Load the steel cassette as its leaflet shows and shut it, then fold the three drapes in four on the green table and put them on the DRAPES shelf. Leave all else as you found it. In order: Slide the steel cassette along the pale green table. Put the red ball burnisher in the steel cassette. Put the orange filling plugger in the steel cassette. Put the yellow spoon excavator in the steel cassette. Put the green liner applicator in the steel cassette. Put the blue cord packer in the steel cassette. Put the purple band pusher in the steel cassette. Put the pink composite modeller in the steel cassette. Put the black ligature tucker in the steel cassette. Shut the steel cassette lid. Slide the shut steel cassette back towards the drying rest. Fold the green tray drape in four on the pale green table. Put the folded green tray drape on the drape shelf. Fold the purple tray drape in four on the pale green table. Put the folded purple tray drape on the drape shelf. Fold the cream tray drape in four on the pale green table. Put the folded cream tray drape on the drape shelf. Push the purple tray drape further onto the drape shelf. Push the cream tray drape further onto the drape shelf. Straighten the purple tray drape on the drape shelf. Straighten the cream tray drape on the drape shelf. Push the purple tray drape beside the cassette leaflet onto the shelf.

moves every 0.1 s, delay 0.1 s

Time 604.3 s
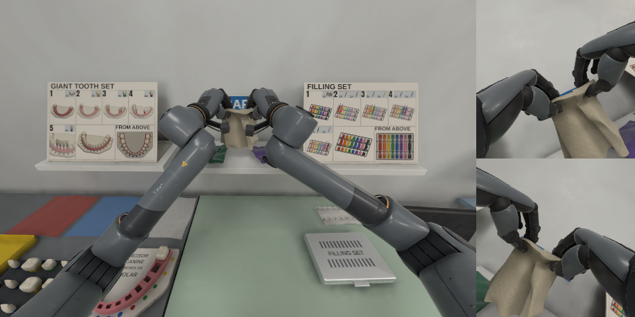C530 R510535389474557578491418557000t517541622i525558624m506556623r486543557e589577296 L489536391535556575495581442000t517461623i524444625m506445624r486457557e425593297 E500530

hold
hold
hold
hold
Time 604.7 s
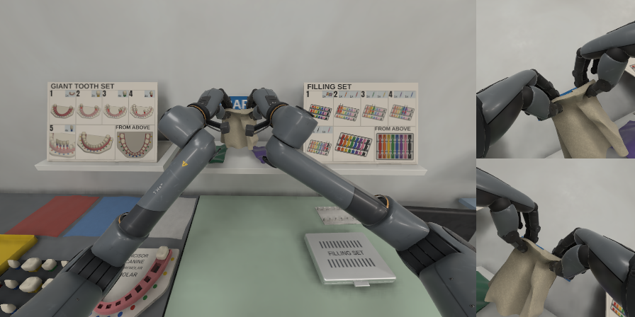C530 R510535389474557578491418557000t517541622i525558624m506556623r486543557e589577296 L489536391535556575495581442000t517461623i524444625m506445624r486457557e425593297 E500530

hold
hold
hold
hold
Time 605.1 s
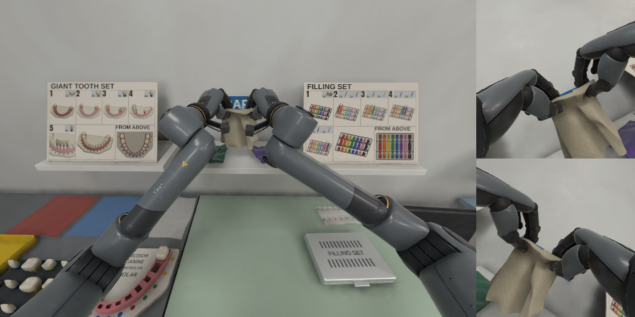C530 R510535389474557578491418557000t517541622i525558624m506556623r486543557e589577296 L489536391535556575495581442000t517461623i524444625m506445624r486457557e425593297 E500530

hold
hold
R500500504 L500500504
R500501509 L500500509
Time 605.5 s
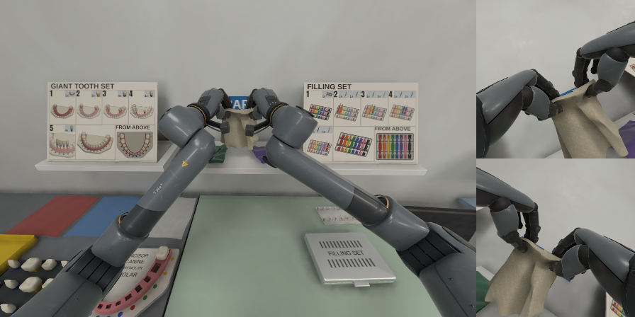C530 R510535389474557578491418557000t517541622i525558624m506556623r486543557e589577296 L489536391535556575495581442000t517461623i524444625m506445624r486457557e425593297 E500530

R499501514 L501500514
R500501519 L501501518
R500502524 L500502523
R500503527 L500502528
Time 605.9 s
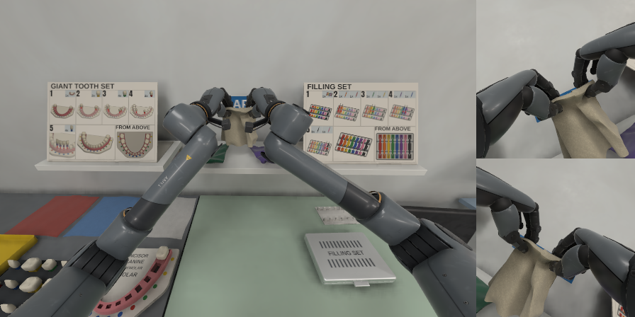C530 R510535397474557578491418557000t517541622i525558624m506556623r486543557e587576298 L489536398535556575495581442000t517461623i524444625m506445624r486457557e427591298 E500530

R500502528 L501502529t500492497
R500502529 L501502529t500491497i500506498
R500502529500500500500 L500502529t501489496i499507498m500505497
R500503528e487490508 L500503528t501487496m500506497
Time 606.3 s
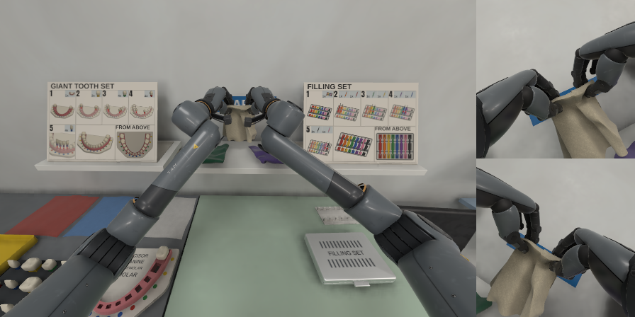C530 R510536409474558578491419557000t517541622i525558624m506556623r486543557e581574301 L490537411535556575495581442000t517461623i524443625m506445624r486457557e431586302 E500530

R501506528 L500506527t501486495i499509497m500507497
R501510526 L501510526500500500500t501484494
R501515522500500500500 L501515523i499510496m500508496
R500519517 L500519517500500500500
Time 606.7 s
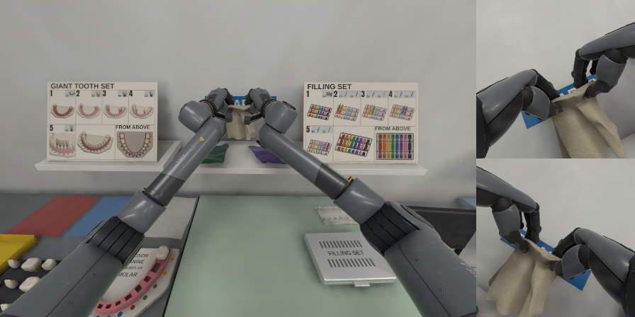C530 R510540421474558577491419558000t517541622i525558624m506556623r486543557e574571304 L490541423536556575494581441000t517461623i524443625m506446624r486457557e436581305 E500530

R500523505499500500500 L500523505499500500500t501486495i499508497m500507497
R500525493498500500500 L499524493498500500500t500491497i500506498m500504498
R500522484498500500500 L499523484498500500500t500493498i500505499
R500520479497500500500 L500520479498500500500
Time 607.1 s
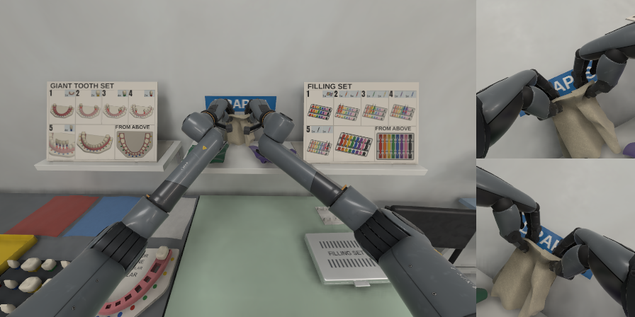C530 R510550422474560576491420560000t517541622i525558624m506556623r486543557e573575303 L490551423535558573494580440000t517461623i524443625m506446625r486457557e437584303 E500530

R500519478497500500500 L500519478497500500500e488519488
R500519478497500500500 L500519479496500500500t500490497i499506497
R499520478496500500500 L499520479496500500500t501489496i499507497m500505498
R499519478496500500500e513511490 L499519478497500500500t500490497i500506498
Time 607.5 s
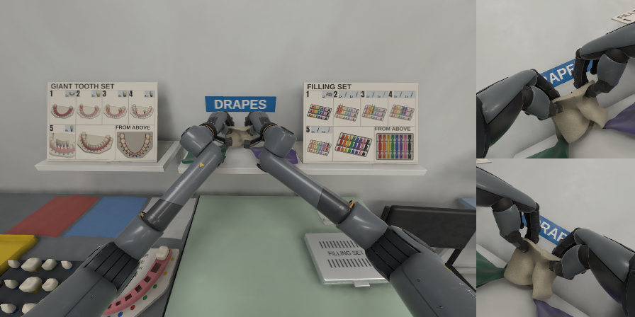C530 R510559413474563573491423563000t517541622i525558624m506556623r486543557e578583299 L490560414535561571494577436000t517461623i524444625m506446624r486457557e433593298 E500530

R499519478496500500500e513510489 L500518478497500501500t500492497m500504498
R500519478496500500500e511511489 L500518478496500501500t500490497m500505498
R500519478497500500500e511511488 L500518478496500500500t501488496i499508497m500506497
R499518478497500501500 L500518478496500500500t500492497i500505498m500504498
